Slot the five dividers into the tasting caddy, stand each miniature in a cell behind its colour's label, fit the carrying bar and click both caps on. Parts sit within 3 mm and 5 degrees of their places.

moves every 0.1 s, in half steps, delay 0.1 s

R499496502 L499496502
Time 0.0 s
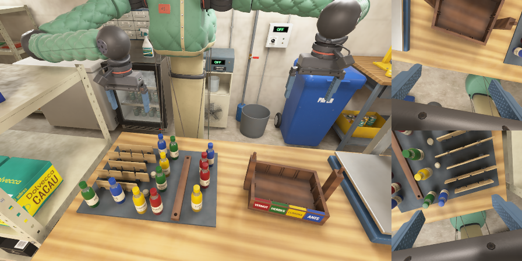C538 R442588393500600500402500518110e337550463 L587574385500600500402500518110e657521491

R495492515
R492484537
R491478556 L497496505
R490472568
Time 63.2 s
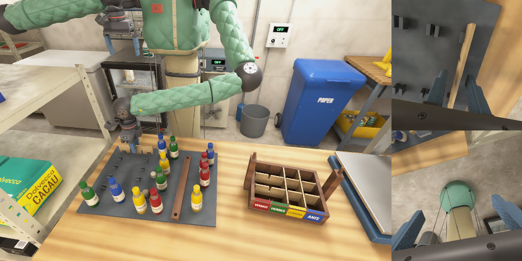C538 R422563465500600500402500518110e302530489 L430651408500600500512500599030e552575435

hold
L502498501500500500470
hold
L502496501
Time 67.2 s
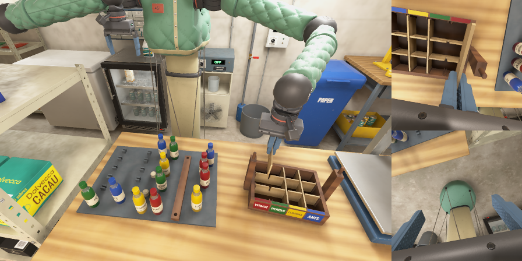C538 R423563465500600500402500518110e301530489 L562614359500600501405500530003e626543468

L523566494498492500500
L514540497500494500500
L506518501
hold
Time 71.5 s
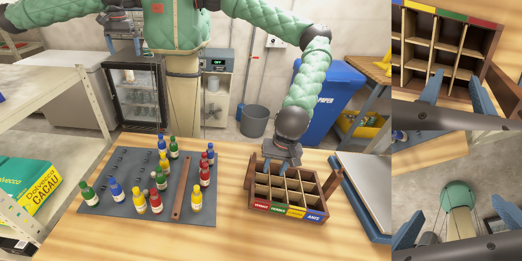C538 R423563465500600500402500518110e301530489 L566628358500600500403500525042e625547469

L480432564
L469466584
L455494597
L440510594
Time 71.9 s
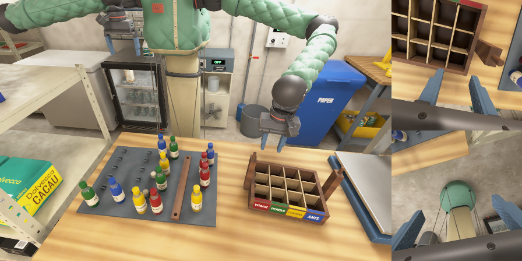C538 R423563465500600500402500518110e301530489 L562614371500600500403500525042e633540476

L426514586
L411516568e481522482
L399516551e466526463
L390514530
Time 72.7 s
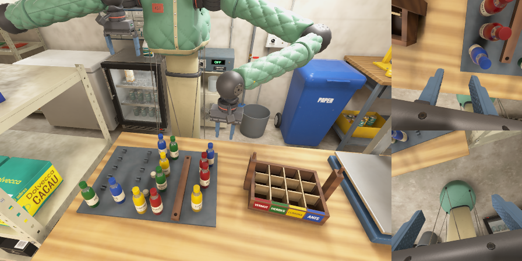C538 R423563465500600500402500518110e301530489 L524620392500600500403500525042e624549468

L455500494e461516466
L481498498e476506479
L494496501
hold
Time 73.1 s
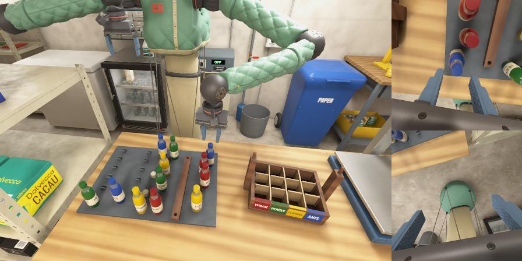C538 R423563465500600500402500518110e302529489 L513622390500600500403500525042e617552462

hold
L498518500
L498538499
L498542500
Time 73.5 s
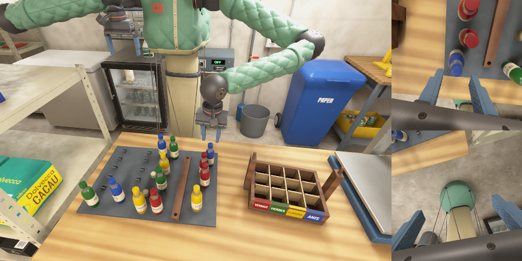C538 R423562465500600500402500518110e302529489 L513623390500600500403500525042e616553462

L499534502
L500518502
hold
hold
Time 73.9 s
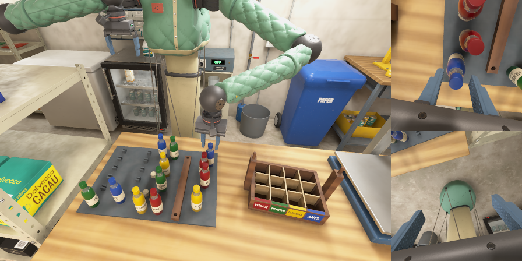C538 R423563465500600500402500518110e302530489 L513631389500600500403500525042e615556462

hold
L499496502500500500460
L499498502500500500460
L499498502500500500460
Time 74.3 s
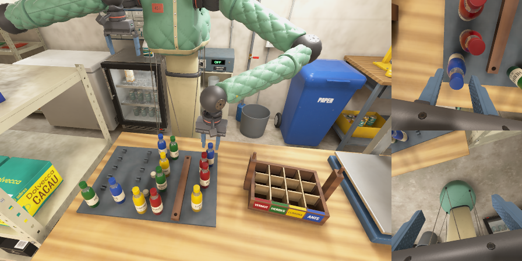C538 R423563465500600500402500518110e302530489 L513631389500600500403500525037e615556462

L499496502500500500463
hold
hold
L497492503
L497478503
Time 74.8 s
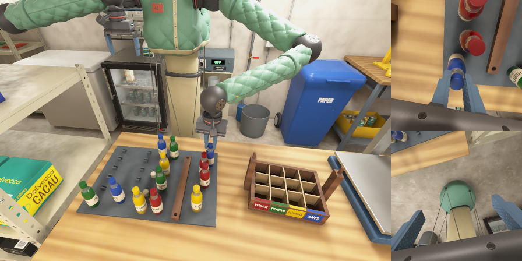C538 R423563465500600500402500518110e302530489 L513631389500600500403500525020e615556462

L499458502
L500428502
L499402502e501466485
L499390502e500462484
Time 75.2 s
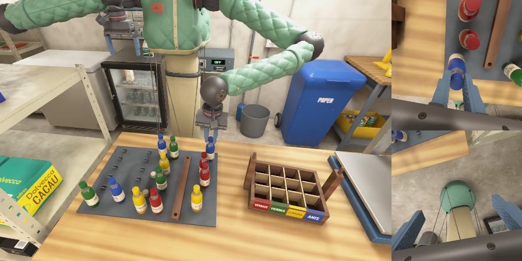C538 R423563465500600500402500518110e302529489 L513620389500600500403500525020e616554462

L506402501e501468487
L535434492e511476502
L566472482e523484517
L586494473e529488526
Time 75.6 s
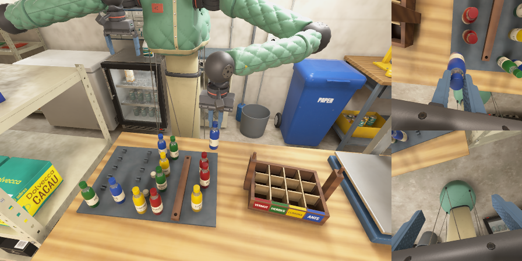C538 R422563465500600500402500518110e302529489 L519604388500600500403500525020e620545462

L598502470e529486528
L604504469e527488528
L600506470e524486525
L600506470
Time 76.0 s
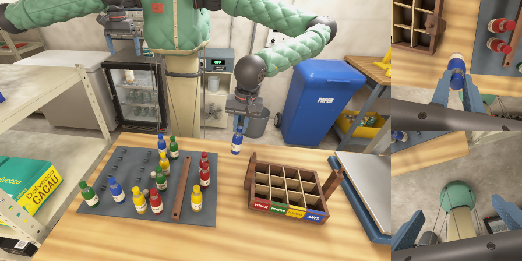C538 R423563465500600500402500518110e302529489 L540605381499600500403499525020e628541470

L600504470
L598504470
L600504472
L600504470
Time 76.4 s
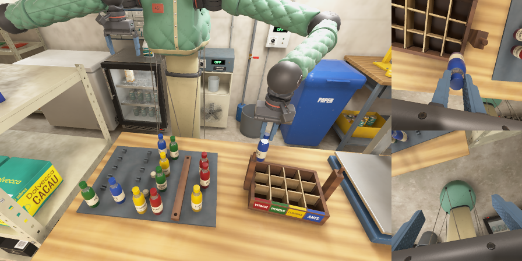C538 R423563465500600500402500518110e301530489 L562607374500600501403499525020e634538477

L604504469
L602504470e503494503
L600504472
L596502471
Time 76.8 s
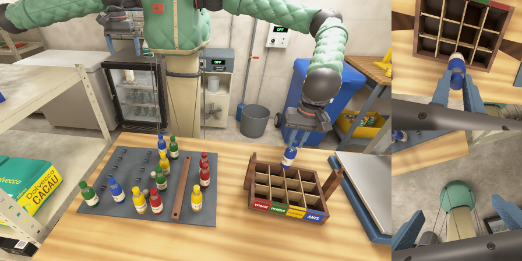C538 R423563465500600500402500518110e301530489 L588609366500600501403499525020e638535482

L582502474
L558500484
L535498492
L516496496
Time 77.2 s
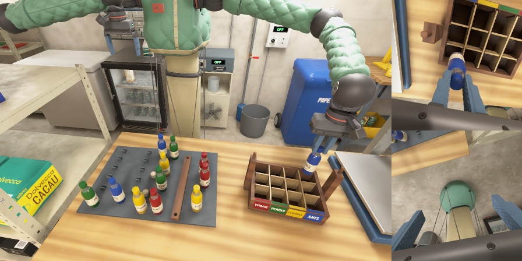C538 R423563465500600500402500518110e301530489 L601611362500600500403500525020e638535482

hold
hold
L497494505
L499498504
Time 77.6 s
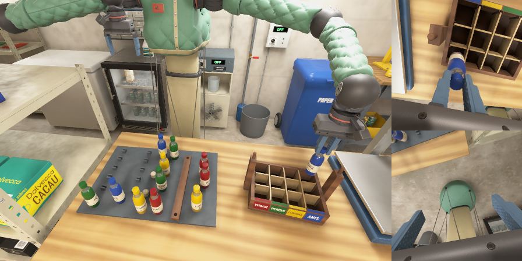C538 R423563465500600500402500518110e301530489 L602611361500600500403500525020e638535482

L499514502
L499534502
L497562503
L499576502e478528478
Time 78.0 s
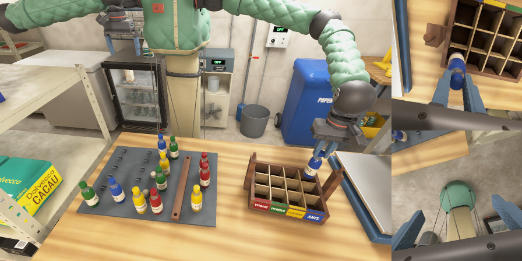C538 R423563465500600500402500518110e301530489 L602619361500600500403500525020e637538482

L499566502
L499538502
L497512505
L499498504
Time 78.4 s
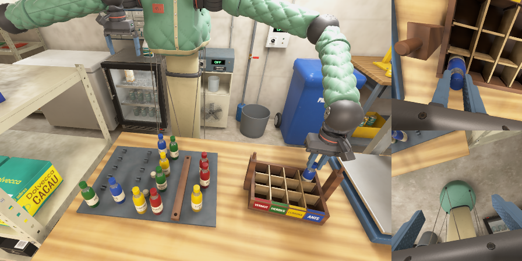C538 R423563465500600500402500518110e301530489 L602629361500600500403500525020e635541480

hold
hold
L499496502500500500522
hold
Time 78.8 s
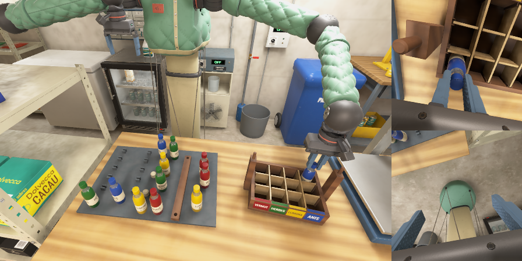C538 R423563465500600500402500518110e301530489 L602629361500600500403500525020e635541480

hold
L499496502
L499492502
L499478502
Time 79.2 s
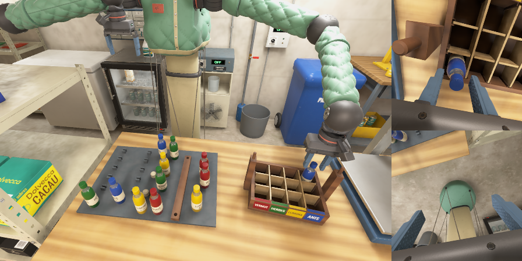C538 R423563465500600500402500518110e301530489 L602630361500600500403500525042e635541480

L497458503
L485430508
L468414512
L439428521
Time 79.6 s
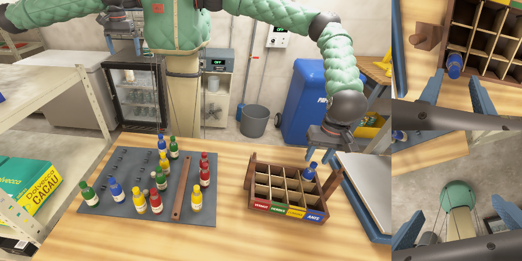C538 R423563465500600500402500518110e301530489 L600619362500600500403500525042e637539481

L414456529
L399480534
L395494533500500500500e479510472
L391498534
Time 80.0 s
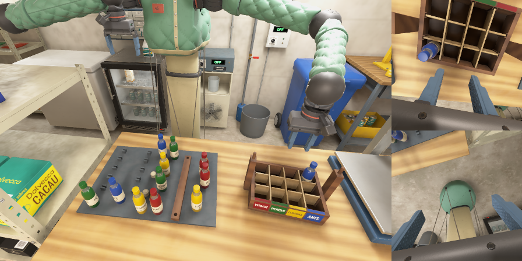C538 R423563465500600500402500518110e301530489 L582611367500600500403500525042e637537481

L393496536
L393496536
L391496536
L391498536
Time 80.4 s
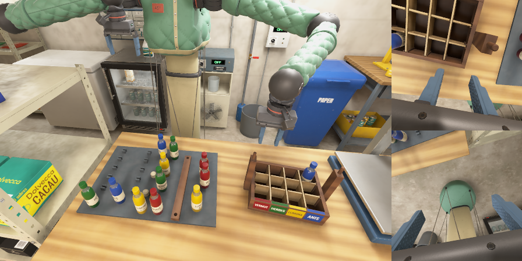C538 R423563465500600500402500518110e301530489 L556611375500600500403500525042e632540476

L393500536e461522456
L393504534
L393506534
L391508536
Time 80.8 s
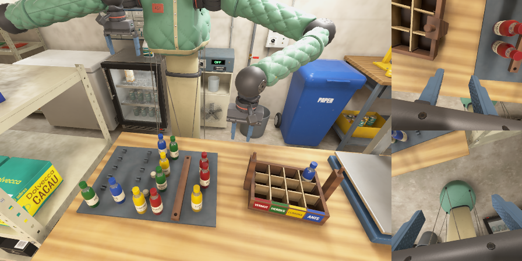C538 R423563465500600500402500518110e301530489 L533613382500600500403500525042e625545468

L393508536
L395508535e443530452
L393508536e439530451
L395508535e435532452
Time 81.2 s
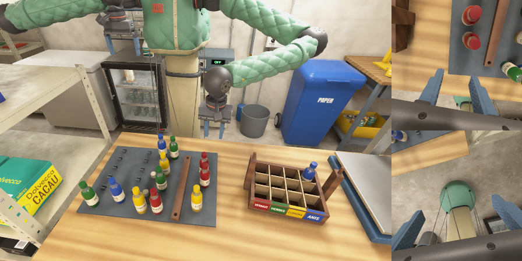C538 R423563465500600500402500518110e302530489 L513615388500600500403500525042e618550462

L397508533
L395508533
L395510535
L395510535
